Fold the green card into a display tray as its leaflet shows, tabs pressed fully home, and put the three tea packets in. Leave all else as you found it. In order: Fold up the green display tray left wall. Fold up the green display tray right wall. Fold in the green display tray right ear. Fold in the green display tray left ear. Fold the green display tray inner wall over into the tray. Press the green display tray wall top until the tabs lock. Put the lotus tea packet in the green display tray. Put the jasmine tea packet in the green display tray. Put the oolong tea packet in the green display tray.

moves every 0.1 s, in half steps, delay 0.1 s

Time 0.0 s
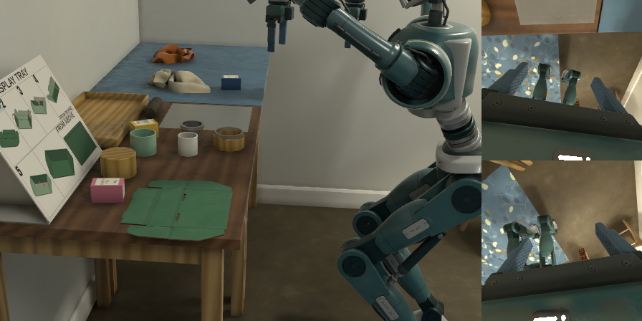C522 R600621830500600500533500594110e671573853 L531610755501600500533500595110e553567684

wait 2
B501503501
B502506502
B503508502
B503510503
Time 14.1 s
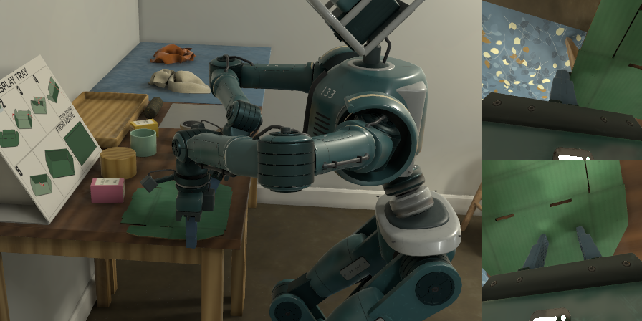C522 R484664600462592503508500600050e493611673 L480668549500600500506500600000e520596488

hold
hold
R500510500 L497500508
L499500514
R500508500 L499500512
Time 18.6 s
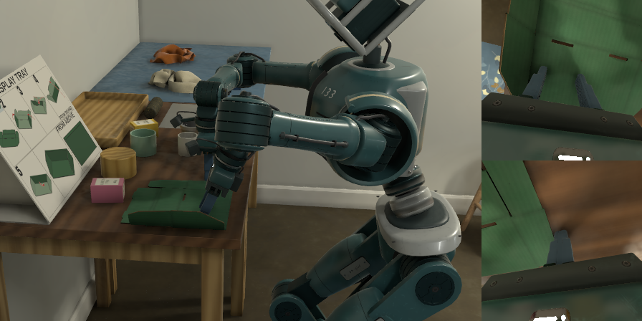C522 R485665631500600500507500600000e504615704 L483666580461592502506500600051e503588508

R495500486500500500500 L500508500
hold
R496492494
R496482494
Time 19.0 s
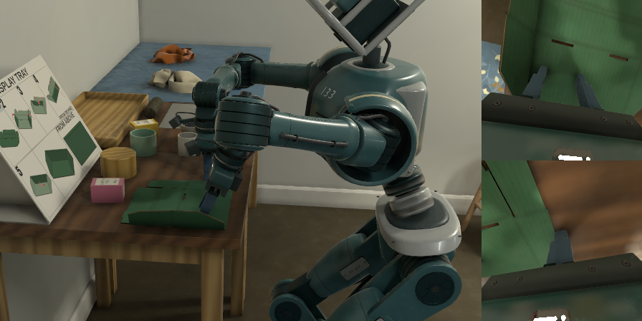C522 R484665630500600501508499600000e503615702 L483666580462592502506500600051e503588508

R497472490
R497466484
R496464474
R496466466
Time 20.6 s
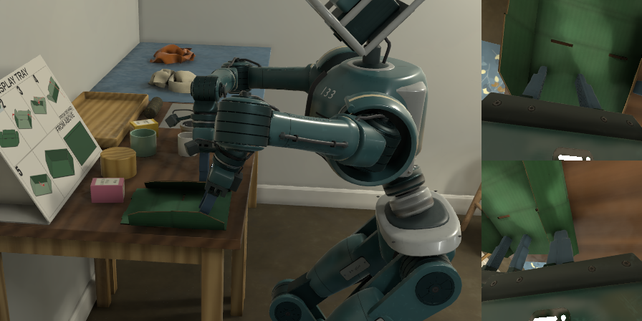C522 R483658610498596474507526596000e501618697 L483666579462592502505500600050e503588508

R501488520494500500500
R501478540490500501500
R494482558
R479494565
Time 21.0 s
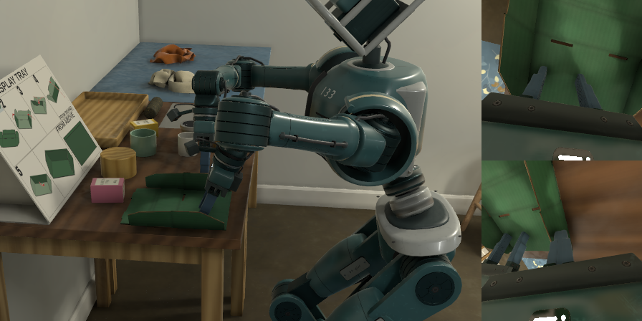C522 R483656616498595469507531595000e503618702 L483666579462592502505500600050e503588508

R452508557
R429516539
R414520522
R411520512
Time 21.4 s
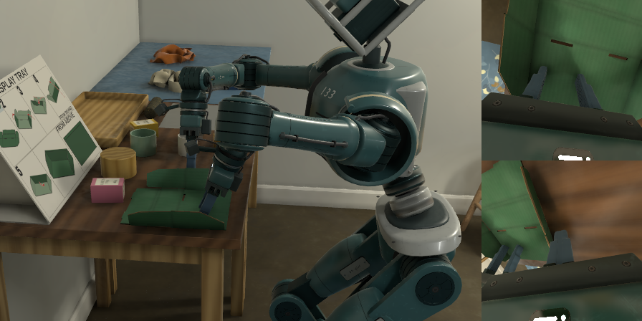C522 R472657626498595469507531595000e508619709 L483666579462592502506500600050e503588508

R417520506
R426518501
R443510478
R463504453
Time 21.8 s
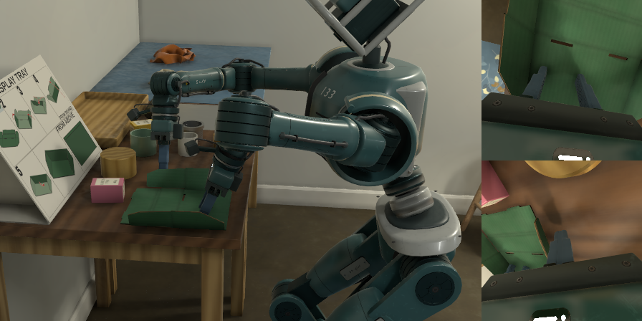C522 R456661627499595469507531595000e504620703 L483666579462592502506500600050e503588508

R482498439
R498496438
R513494437504502502500
R523496437510500501500
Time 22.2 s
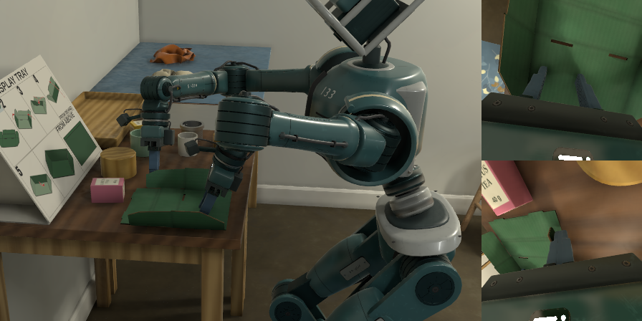C522 R453660614499595469507531595000e499620692 L483666579462592502506500600050e503588508

R534496444516500495500
R541498453519500489500
R549498463521500485500
R552498474521498483500
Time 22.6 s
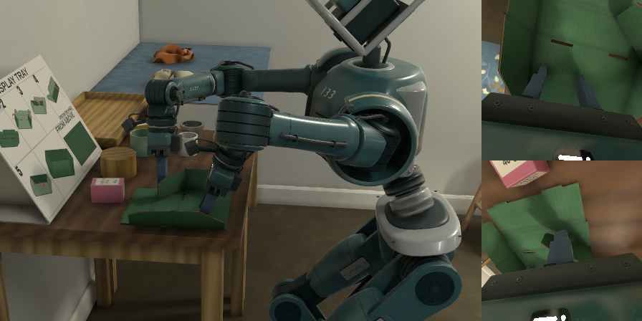C522 R460659604503598481508519598000e495616681 L483666579462592502506500600050e503588508

R553500484519498483500
R553500494519498483500
R552500504515498483500
R545500509509498485500
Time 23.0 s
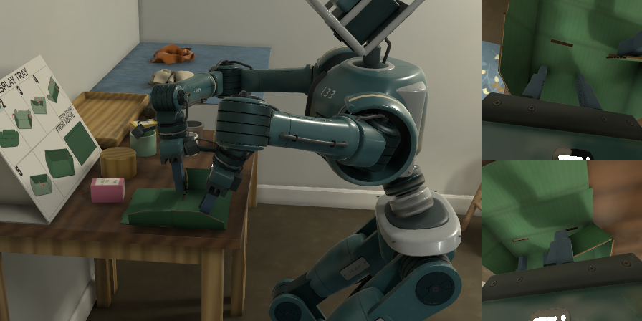C522 R471659601514599496508503600000e493614673 L483666579462592502506500600050e503588508

R539502515503498488500
R529500514
R515500509
hold
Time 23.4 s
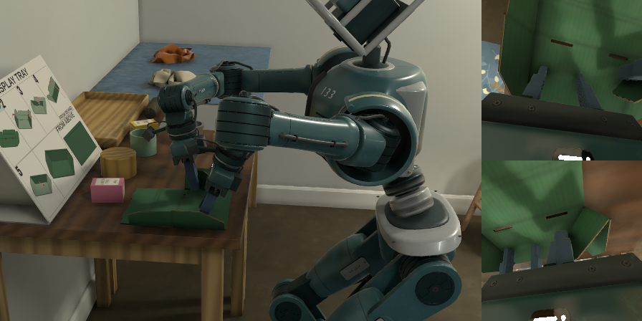C522 R479659604520598498507500600000e494615674 L483666579462592502506500600050e503588508

hold
R494500500
R465502489
R431502481
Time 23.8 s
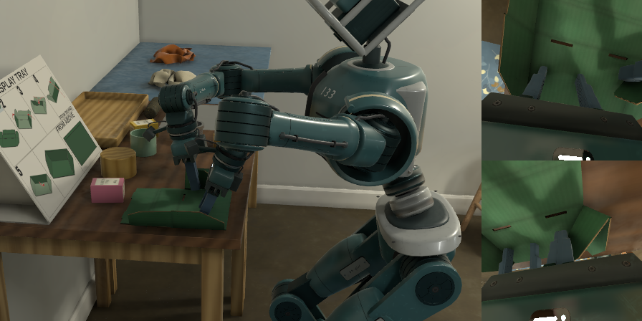C522 R478659604521598498507500600000e494615675 L483666579462592502506500600050e503588508

R412502492
R411496514 L500504498500500496460e502494498
R426470527 L501476492502502494460
R454442529 L497444484507502490460
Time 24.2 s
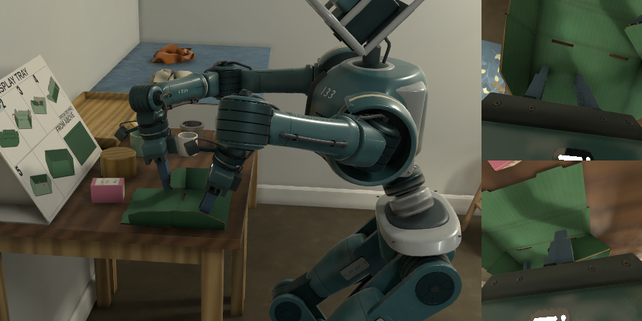C522 R461658603522598498507500600000e493613666 L483665579463593502506500600041e504587508

R497426512502500506500 L488420467511502487464
R535432492501500510540e502456522 L478422450513502481500
R553458482501500512540e504464528 L461448429516504477500
R555484482501500514540e504482528 L444480418518504475500
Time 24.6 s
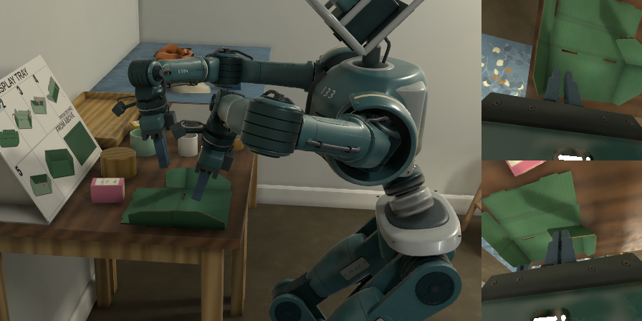C522 R463644604517599499507500600008e493605667 L480650571473596510507491599005e515584497

R553500482501500516540 L427508423518504477500
R553500482501500518540 L414520440516504477500
R553500484501500516540 L408532469514504477500
R553500484501500516500 L408542493514504479500e441514544
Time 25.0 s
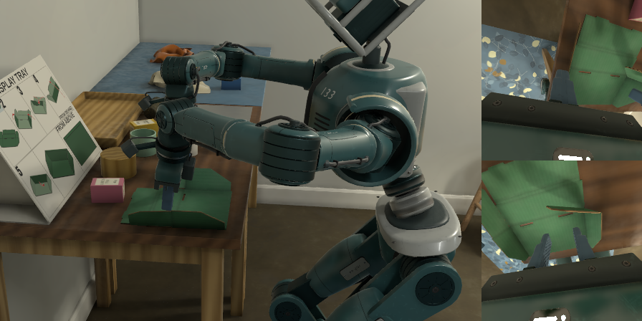C522 R473644601506600499507500600039e494602672 L467651558489597522507479597000e521592488

R553500482501500516500 L429552505511504485500
R553504482501500518500 L456554505509502491500
R549534483502500522500 L482536503
R543566487502500530500 L494514502
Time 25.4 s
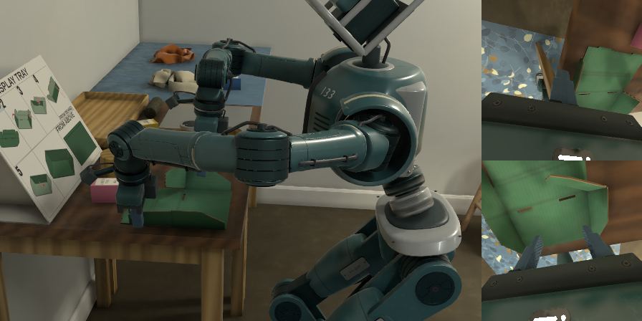C522 R485645597490600500507500600070e494600672 L452662557502595531506469595000e511597496

R527582492502500534500
R510574497502500532500
R504548500503498520500
R502518500
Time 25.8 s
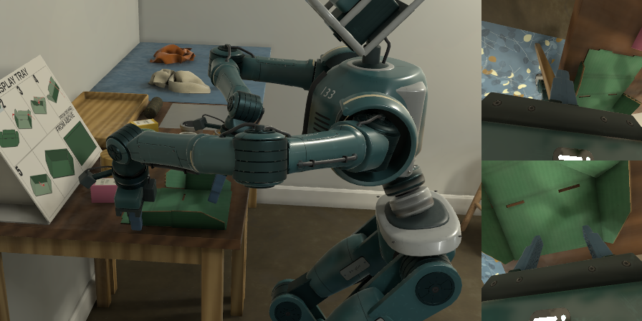C522 R489660596468595502507500600070e493603669 L451663557501595531506469595000e510597496

R500502500500500500500
hold
hold
hold
R500514502500500504500
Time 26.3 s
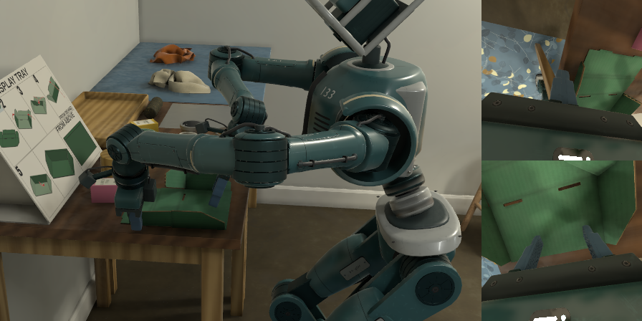C522 R489661596467594502507500600070e493604668 L451663557501595531506469595000e510597496

R500526502501500508500
R500522500
hold
hold
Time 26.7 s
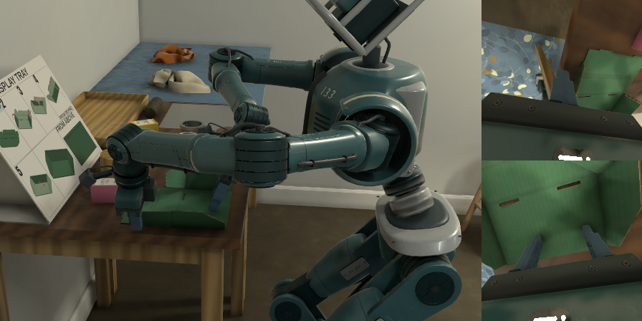C522 R489664596463593503507500600070e493604668 L451662557501595531506469595000e510597496

hold
hold
L490500525
L484500551
R500508500498500500500 L493498566
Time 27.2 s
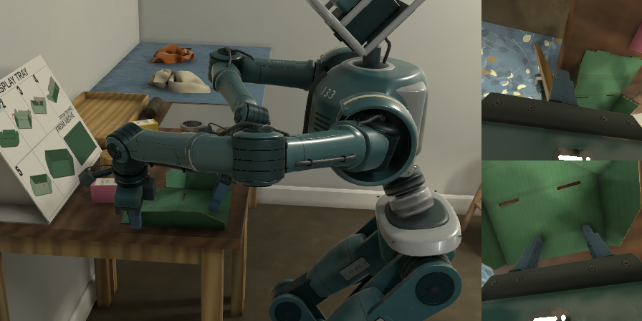C522 R489664596463593503507499600070e493604667 L451662559501595531506469595000e509597497

L508496563
L520496560496500500500
L530496558490500499500
L540496551484500497500e483468535
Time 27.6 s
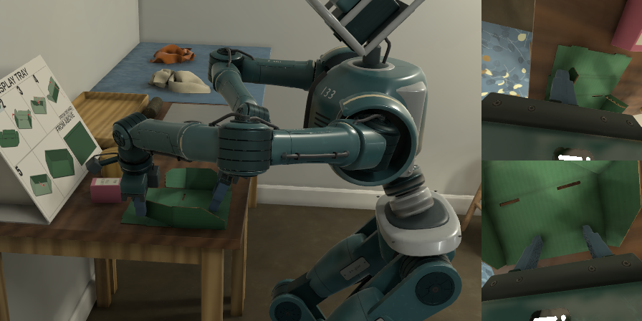C522 R489664596462593503507500600070e493604667 L452662573502596529506471596000e504596504

L547496542478500492500
L552498530477502488500
L555500518477502486500
L556500506477502484500
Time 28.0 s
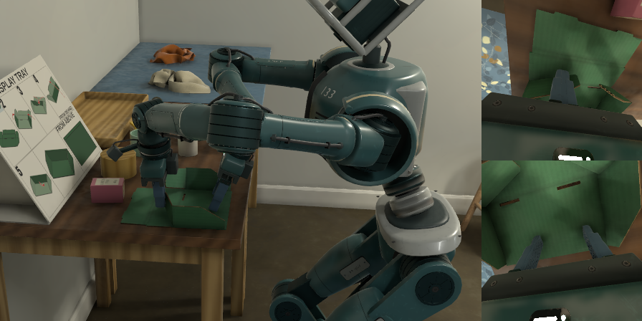C522 R489664596462593503507500600070e493604667 L462661581507599514505486599000e500590512

L554500498479502484500
L551500490483502485500
L545502483489502487500
L535500481495500492500
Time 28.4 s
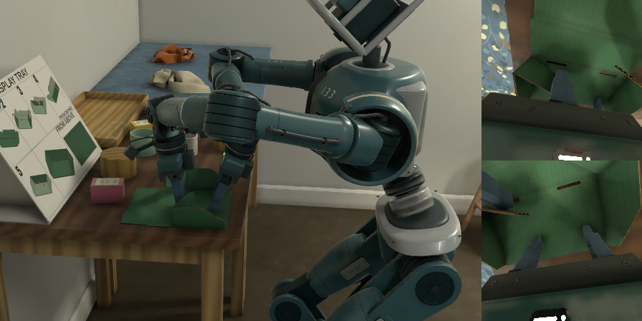C522 R489664596462593503507500600070e493604667 L473661580517598500506499600000e499587516

L525500482498500494500e511494483
L515500489e507494490
hold
hold
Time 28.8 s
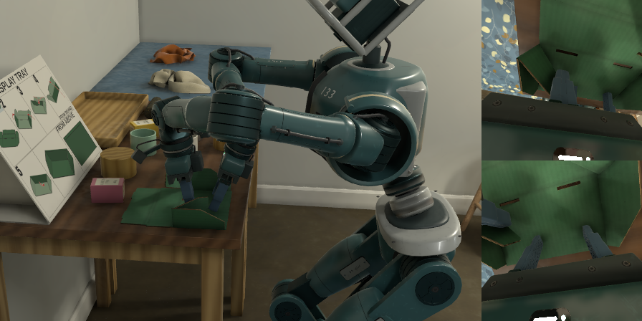C522 R489664596462593503507500600070e493604667 L478661577521598498506500600000e500586514

L494502502
L465502516
R502508498 L436500529500498500500
R508508499 L438500524500484502500
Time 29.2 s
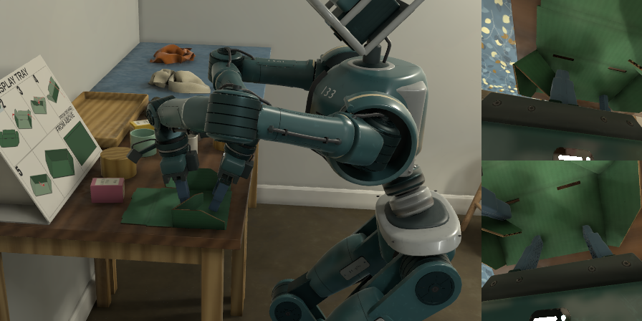C522 R489664596462593503507500600070e493604667 L474661579521598499506500600000e499587516

R516508497 L460498505498470504500
R526508498 L470496494496462506500
R528508498 L470496494496460506500e502488506
R526508498 L468496496498460506500
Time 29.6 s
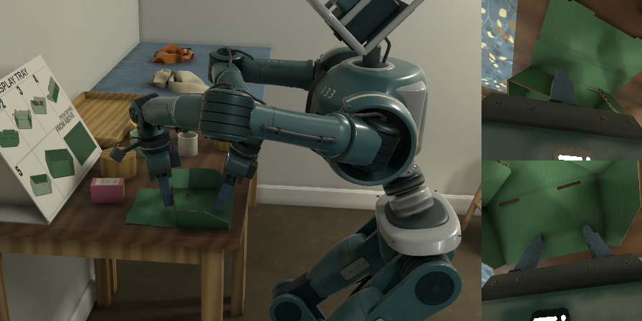C522 R492664596462592503507500600070e493604667 L465661581519598500485502599000e496588521

R526508498 L468494498498460506500
L470494502496462504500
L471492506496462504500
L473490510498462504500
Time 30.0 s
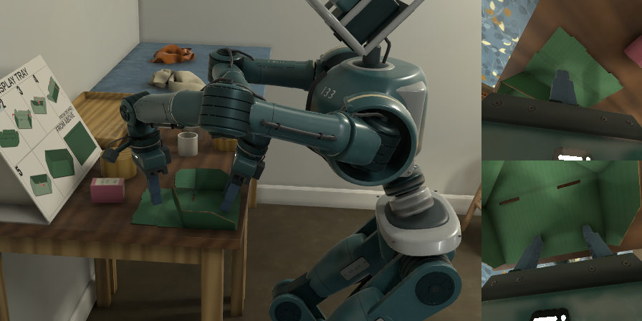C522 R495664596462592503507500600070e493604665 L458659581515599503457504590000e496586522

L475488512498460506500
L477486516496460506500
L479486519496462504500
L481486519496462504500e498484524
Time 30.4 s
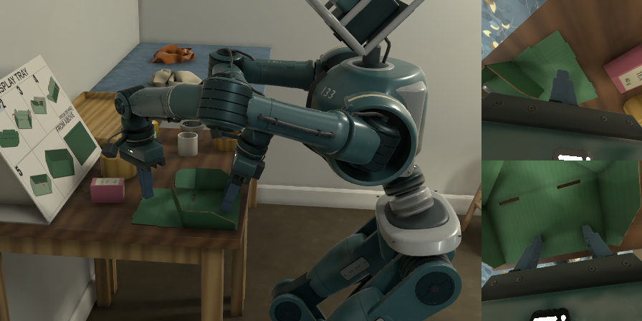C522 R495664596462592503507500600070e493604665 L453657583511599504433504574000e496585526

L483488519496462506500e500482524
L485488517498462506500e500482522
L485488517498462504500
L485488515496460504500
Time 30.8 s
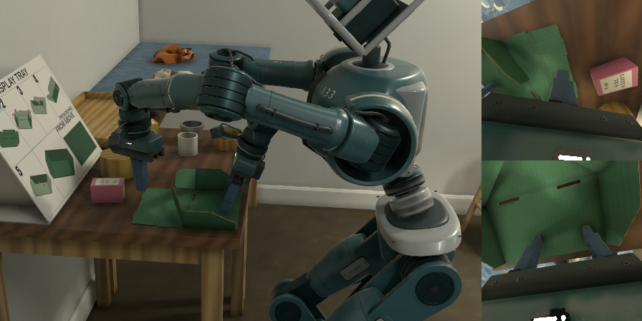C522 R495664596462592503507500600070e493604665 L450654587506600503415504553000e495582531

L487490515496460504500
L489490513498462506500
L489492513498462506500
L491494511496462504500
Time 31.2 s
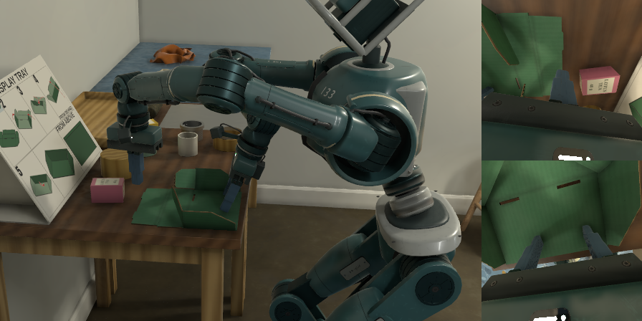C522 R495664596462592503507500600070e493604665 L447652590502600502404502527000e495579535

L491494509496464504500
L494496504498476504500
L498498502
hold
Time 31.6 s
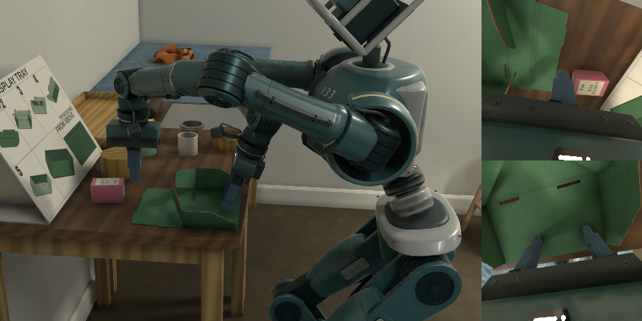C522 R495664596462592503507500600070e493604665 L446651592500600500400500506000e495577538

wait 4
L500502500
hold
hold
hold
L494526502
L488552503
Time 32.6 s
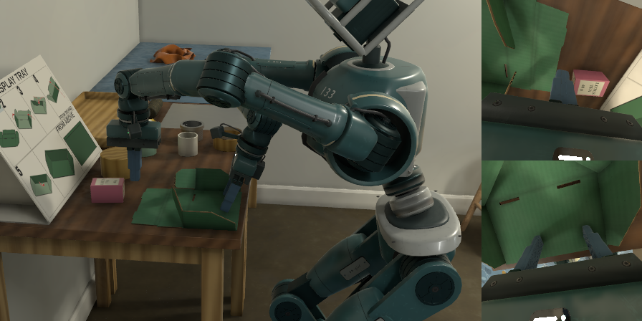C522 R495664596462592503507500600070e493604665 L446651592500600500400500506000e496577538

L490566503
L496560502
L498548502e491520507
L500536500e496512506
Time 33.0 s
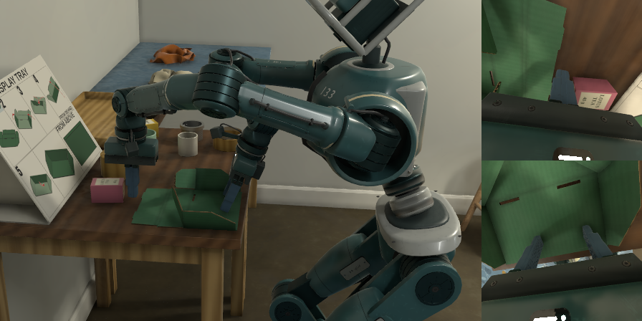C522 R495664596462592503507500600070e493604665 L444663592500600500400500506000e493584540

L506518500e500502500
L514506499e502494494
hold
L504498498
